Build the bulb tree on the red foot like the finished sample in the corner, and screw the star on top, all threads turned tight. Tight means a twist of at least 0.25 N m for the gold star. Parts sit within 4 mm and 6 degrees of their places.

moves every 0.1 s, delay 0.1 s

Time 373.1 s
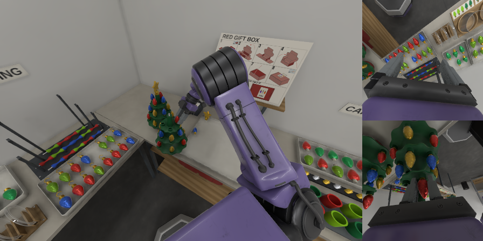C546 R497617364451583473548500412028e520526309 L363571277501600500404501473094e392522199 E472546

hold
hold
hold
hold
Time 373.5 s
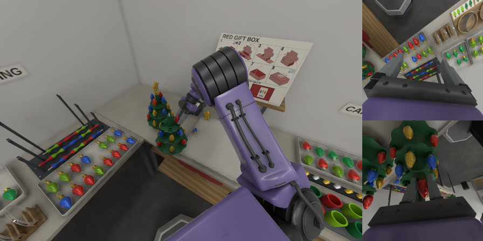C546 R497617364451583473548500412028e520526309 L363571277501600500404501473094e392522199 E472546

R500500501500500500500
hold
hold
hold
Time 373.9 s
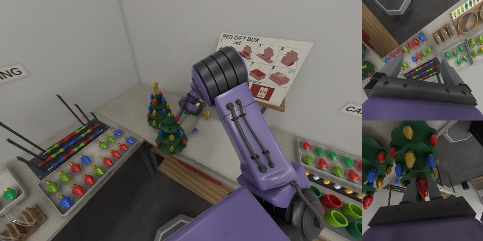C546 R497617364451583473548500412028e520526309 L363571277501600500404501473094e392522199 E472546

hold
hold
hold
hold
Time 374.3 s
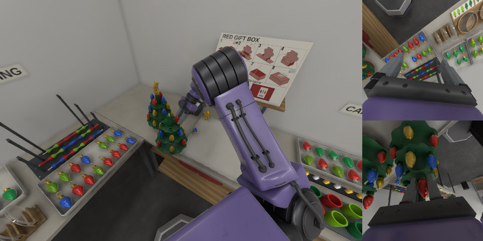C546 R496617364451583473548500412028e520526308 L363571277501600500404501473094e392522199 E472546

R500500500500500500512
hold
hold
hold
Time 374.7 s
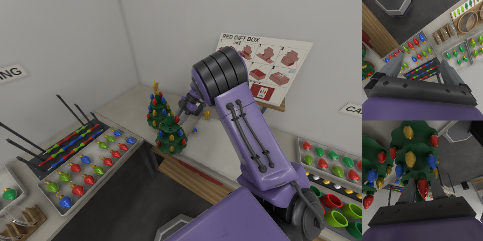C546 R496617364451583473548500412040e520526308 L363571277501600500404501473094e392522199 E472546

hold
R505498501500502499500
R511495503500505499500
R525493508502513498500
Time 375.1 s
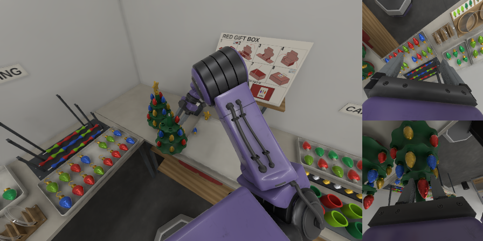C546 R497617364451583474547500412040e520526308 L363571277501600500404501473094e392522199 E472546

R540492512503521498500e509488493
R554493515504528498500e511486492
R564495515504533498500e513486493
R569497513504535498500e514487494
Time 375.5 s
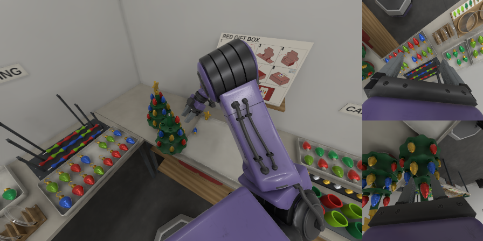C546 R509615368448584487528502404040e522523307 L363571277501600500404501473094e392522199 E472546

R572499510503536498500e515488495
R573500506502536498500e515489496
R574501502501536498500e515491497
R575502497500536498500e515491498
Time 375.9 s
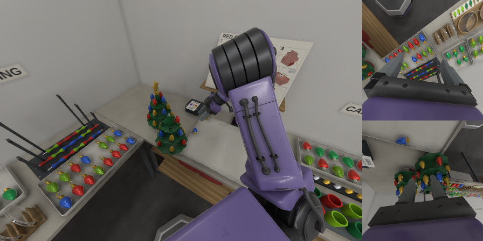C546 R533614371449585512486505401040e528518305 L363571277501600500404501473094e392522199 E472546

R575503493500536498500e516493499
R575503488499535499500e516493500
R574504484498535499500e516494500
R573504478497535499500e516496501
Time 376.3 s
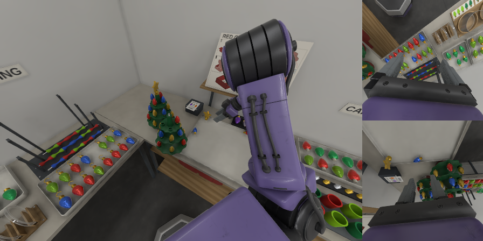C546 R556615368458586529450505413040e533516305 L363571277501600500404501473094e392522199 E472546

R571505474496535499500e515497502
R570506470495535500500e515498503
R568507466494535500500e516499504
R566508461493535500500e516500505
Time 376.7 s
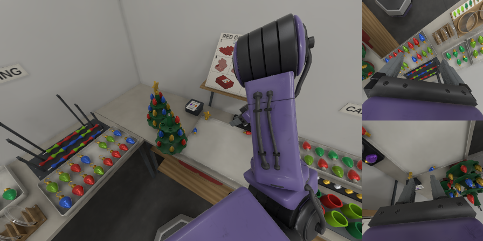C546 R578617360470588538422501437040e539515305 L363571277501600500404501473094e392522199 E472546

R563509457492535500500e515501506
R560510453491534500500e515503508
R557511449491534501500e516505510
R554513446489533501500
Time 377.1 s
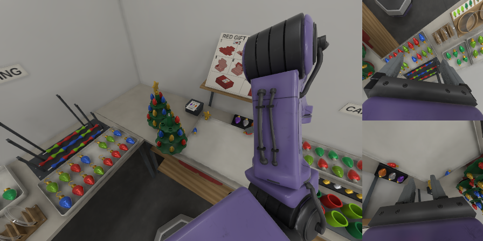C546 R596620346484591539405496469040e544515307 L363571277501600500404501473094e392522199 E472546

R551514443488533501500
R547516440487533501500e519511516
R543518437486532501500e521514518
R539522434485531501500e523518520
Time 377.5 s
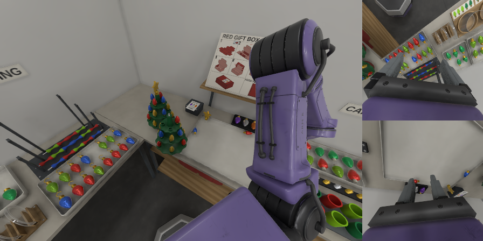C546 R611624329495595531400493504040e550518311 L363571277501600500404501473094e392522199 E472546

R535526432484531502500e528522521
R528532431483529502500e531525522
R521537431483528502500e534528522
R511546434483524502500e537531521
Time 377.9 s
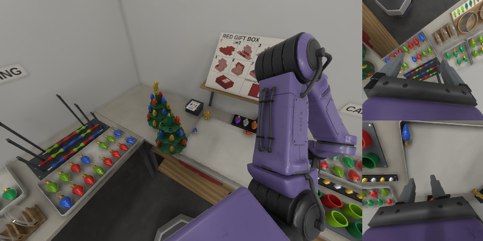C546 R621633308500599516407494536040e559525317 L363571277501600500404501473094e392522199 E472546

R501555439485521502500e541534518
R494561452488515501500e543534513
R492563466492510501500e544534509
R494556480495506500500
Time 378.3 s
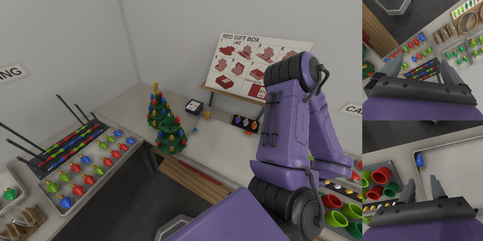C546 R621650292500600503415498553040e572535322 L363571277501600500404501473094e392522199 E472546

R496545490
R498530495
R499518498
R499509499
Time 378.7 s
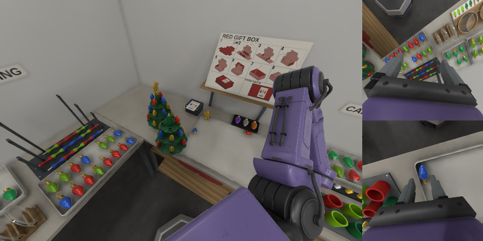C546 R620662289500600500417500556040e580541322 L363571277501600500404501473094e392522199 E472546

R500504500
hold
hold
hold
R498504502
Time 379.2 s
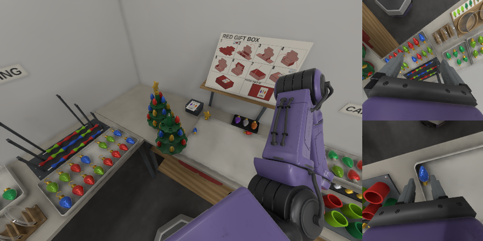C546 R620663289500600500417500556040e581542322 L363571277501600500404501473094e392522199 E472546

R497508503
R497512503499500500500
R498513502
R497511502
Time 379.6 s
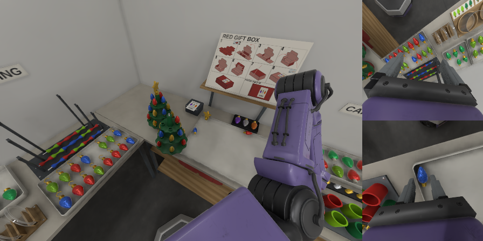C546 R619666290500600500417500556040e582543323 L363571277501600500404501473094e392522199 E472546

R496507502
R494503504
R492501505
R492500506
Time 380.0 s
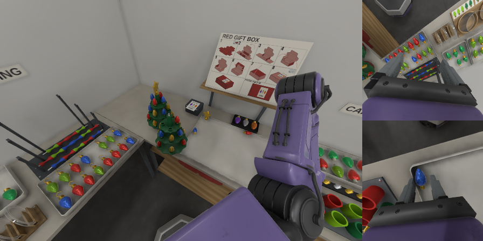C546 R617668291500600499417500556040e582544323 L363571277501600500404500473094e392522199 E472546

R492500506
R493500505
R494501504
R497504502
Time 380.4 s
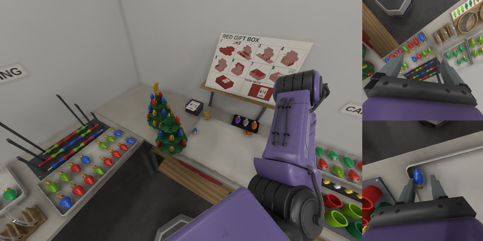C546 R616668293500600499417501556040e581542323 L363571277501600500404501473094e392522199 E472546

R499507501
R500511500
R499514501
R498515502
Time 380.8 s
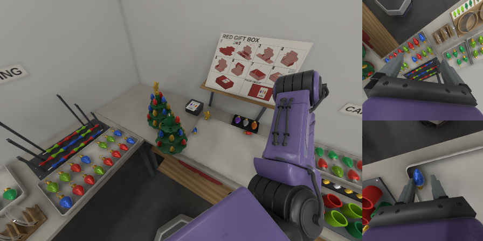C546 R617668292502600499417502556042e582543324 L363572277501600500404501473094e393522200 E472546

R496515503501499502495
R499509501501500501500
R500503500501500501495
hold
